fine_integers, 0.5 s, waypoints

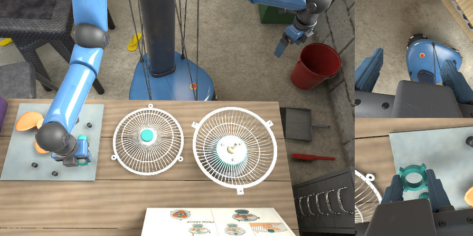R 522 -488 62, 0 0 -100, -26 -97 0, 40. L 388 359 102, 0 0 -100, 23 -97 0, 94. Base. Camera 826 -278 918, -35 15 -92, 36 93 2
52213,-48815,6237,-31151,4059,26,3984,38789,35897,10221,-31181,-3714,-9,9400,0,0,0

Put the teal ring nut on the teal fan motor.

56815,-38237,9720,-30822,-6351,-19,28,38783,35977,10187,-31192,-3716,-8,9400,1,9,4
